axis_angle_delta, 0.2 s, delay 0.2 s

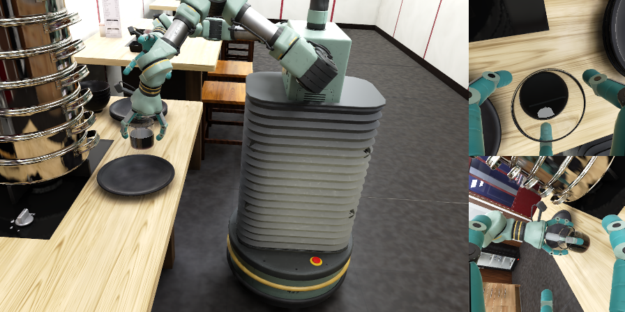R 573 99 228, 10 95 -29, -4 -29 -96, 142, tips 0 -82 147, 71 41 147, -71 41 146. L 560 255 70, 27 -24 -93, 30 -90 32, 100, tips 0 58 146, 48 -29 147, -51 -31 147. Camera 268 1314 603, 0 -87 -50, -100 -3 5

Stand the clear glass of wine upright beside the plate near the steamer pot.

right position: 0.0 0.0 0.0; rotation: -0.94 -0.11 -0.32 0.1; thumb: 0.0 0.0 -0.1; index: 0.0 0.0 0.0; middle: -0.1 0.0 0.0
left position: -0.4 0.2 5.1; gripper: 14.2; thumb: 0.0 2.4 0.0; index: 2.3 -1.2 0.0; middle: -2.0 -1.0 0.0
